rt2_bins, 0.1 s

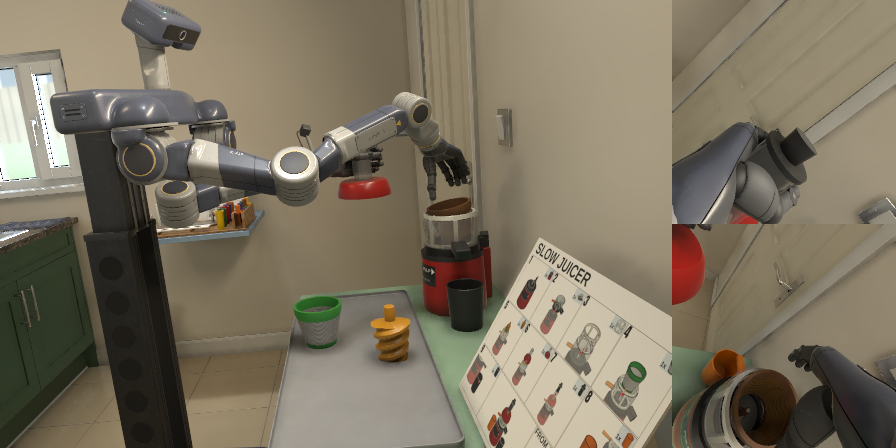R 687 34 297, 16 0 -99, 45 89 7, 96, tips 15 -22 117, 21 116 118, 4 116 120, -13 117 116, -28 112 97. L 536 177 387, 99 -17 0, -17 -98 -4, 6, tips 16 -27 122, 25 -49 123, 4 -45 121, -12 -50 122, -25 -54 108. Base. Camera 558 -1257 502, -11 97 -20, 99 9 -10

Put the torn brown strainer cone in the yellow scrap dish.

0 129 129 122 127 125 137 0 128 128 128 128 128 128 128 128 128 128 128 128 128 128 128 128 128 128 128 128 128 255 128 128 128 128 128 128 128 128 128 128 128 128 128 128 128 128 128 128
